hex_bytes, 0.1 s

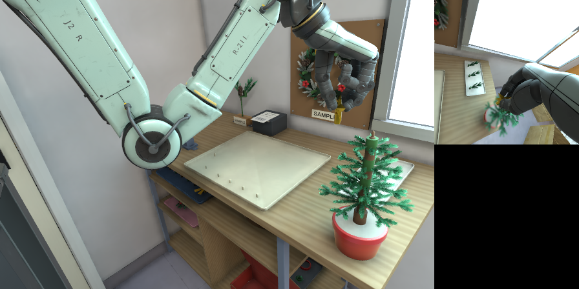R 230 191 523, 0 100 1, 100 0 0, 5, tips 20 44 149, 30 69 150, 8 69 150, -13 51 67. Camera 521, -5 44 89, 99 12 0

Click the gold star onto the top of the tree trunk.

70D8727948137F185AFFF800800800800800800800800800800800800
